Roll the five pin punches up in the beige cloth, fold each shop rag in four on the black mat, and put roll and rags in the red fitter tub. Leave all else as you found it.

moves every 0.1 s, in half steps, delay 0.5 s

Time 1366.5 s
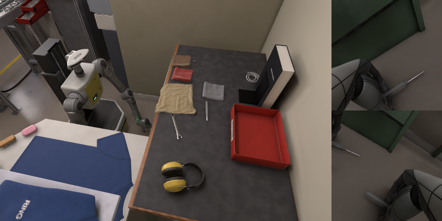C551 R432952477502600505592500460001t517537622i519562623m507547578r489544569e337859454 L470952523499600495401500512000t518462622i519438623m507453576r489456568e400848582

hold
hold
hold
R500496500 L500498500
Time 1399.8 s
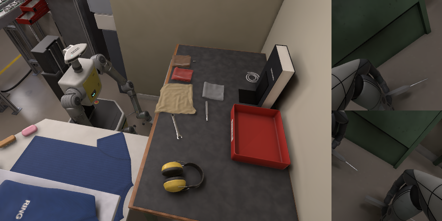C551 R438935493501600503593500463000t517537622i520560623m507548569r489546562e351845454 L470938536500600498402500519000t518461623i519439624m507452569r489453560e402836599

R500486500e500488500 L500488500t498494497
R498486501e501488502 L500486500t498494497
R500488500e501488502 L500486500t498494497
R500488500e500490500 L500486500t498494498i501504498
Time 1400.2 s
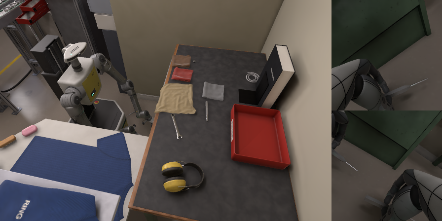C551 R438933493501600503593500463000t517537622i520560623m507548569r489546562e351842454 L470935536500600498402500519000t518461622i519439624m507452569r489453560e402833599

R500486500e500490500 L500486500t498494498e499490498
R500486500e500488500 L500486500t498494498e499490498
R500486500e503488501 L498486501t498494498e498488496
R500488500e500488500 L498488501t498494498e499490498
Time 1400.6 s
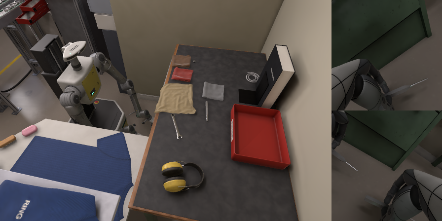C551 R438931493501600503593500463000t517537622i520560623m507548569r489546562e351840454 L470933536500600498402500519000t518461622i519439624m507452569r489453560e402831599

R500488500e500490500 L500486500t498494498e501490497
R498488501e500490500 L500488500t498494497e501490497
R498486501e500488500 L500486500t498494497e501488497
R500486500e500490500 L500486500t498494497e501490497
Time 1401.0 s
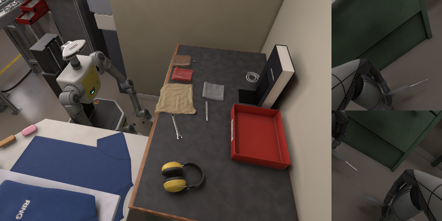C551 R438928493501600503593500463000t517537622i520560623m507548569r489546562e351837454 L470930536500600498402500519000t518461622i520439624m507452569r489453560e402829599

R500488500e500490500 L500488500t498494498e501490497
R500488500e502490499 L498488501t498494498e501490497
R500488500e502490499 L500488500t498494498e499490498
R500488500e501490502 L500488500t498494498e499490498
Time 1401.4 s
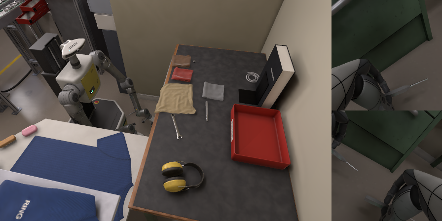C551 R438926493501600503593500463000t517537622i520560623m507548569r489546562e350835454 L470928536500600498402500519000t518461622i520439624m507452569r489453560e402826599

R500488500e501490502 L500488500t498494498e501490497
R500488500e501490502 L500488500t498494497e499490498
R500490500e500492500 L498488501t498494497e499492498
R500490500e500492500 L498488501t498494497e499492498
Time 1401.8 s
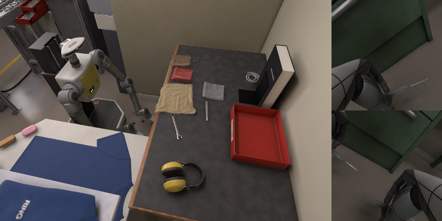C551 R438924493501600503593500463000t517537622i520560623m507548569r489546562e351833454 L470926536500600498402500519000t518461622i520439624m507452569r489453560e402824599

R500490500e500492500 L500490500t498494498e501492497
R500490500e500492500 L500490500t498494498e501492497
R498490501e500492500 L500490500t498494498e501492497
R498490501e502492499 L500490500t498494497e501492497
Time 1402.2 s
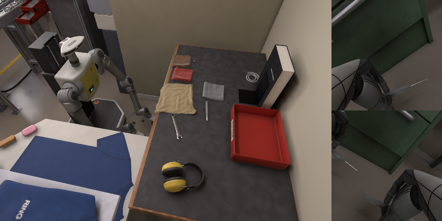C551 R438922493501600503593500463000t517537622i520560623m507548569r489546562e351831454 L470924536500600498402500519000t518460622i520439624m507452569r489453560e402822599

R500490500e502492499 L500490500t498494497e501494497
R500490500e501494502 L500490500t498494497e499494498
R500492500e501494502 L498492501t498494498e499494498
R500492500e501494502 L498492501t498494498e501494497
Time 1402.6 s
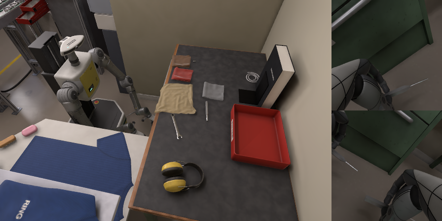C551 R438920493501600503593500463000t517537622i520560623m507548569r489546562e350829454 L470922536500600498402500519000t518460622i520439624m507452569r489453560e402820599

R500492500e502494499 L500492500t498494498e501494497
R500492500e502496499 L500492500t498494497e501496497
Re500496500 L500492500t498494497e501496497
R500494500 L500492500t498494497e501496497
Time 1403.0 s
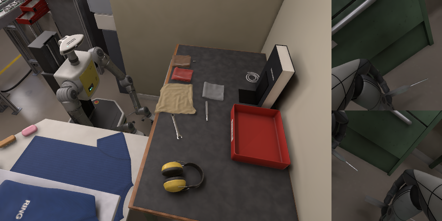C551 R438918493501600503593500463000t517537622i520560623m507548569r489546562e350828454 L470921536500600498402500519000t518460622i520439624m507452569r489453560e402819599

R498494501 Lt498494498e501496497
R498494501 L498494501t498494498
R499494498 L498494501t498494498
L500494500t498494498
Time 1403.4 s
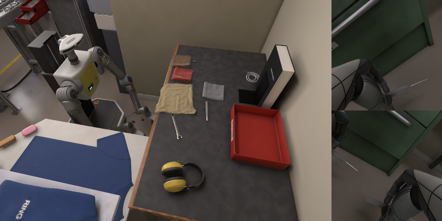C551 R438917493501600503593500463000t517537622i520560623m507548569r489546562e351827454 L470920536500600498402500519000t518460622i520439624m507452569r489453560e402818599

R500496500 Lt498494497
Re503494503 Lt498494497e499494494
R500496500 Lt498494497
L500496500t498494498
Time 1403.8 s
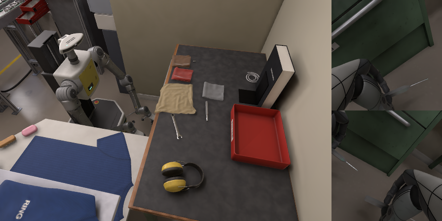C551 R438917493501600503593500463000t517537622i520560623m507548569r489546562e350826454 L470919536500600498402500519000t518460622i520439624m507452569r489453560e402817599

Lt498494498
Lt498494498
Lt498494497
Lt498494497
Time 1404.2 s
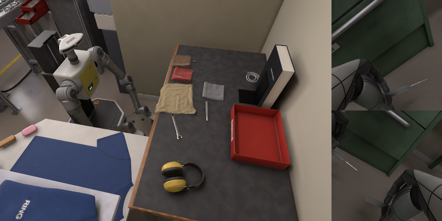C551 R438916493501600503593500463000t517537622i520560623m507548569r489546562e351826454 L470918536500600498402500519000t518460622i520439624m507452569r489453560e402817599

Lt498494497
Lt498494498
Lt498494498
Lt498494498
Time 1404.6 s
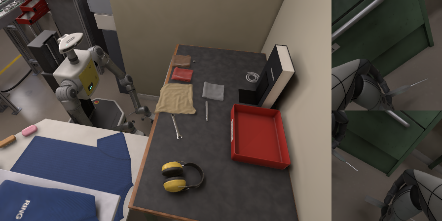C551 R438916493501600503593500463000t517537622i520560623m507548569r489546562e351826454 L470918536500600498402500519000t518460622i520439624m507452569r489453560e402817599

Lt498494497
Lt498494497
R498496501 L498496501t498494497
Lt498494498
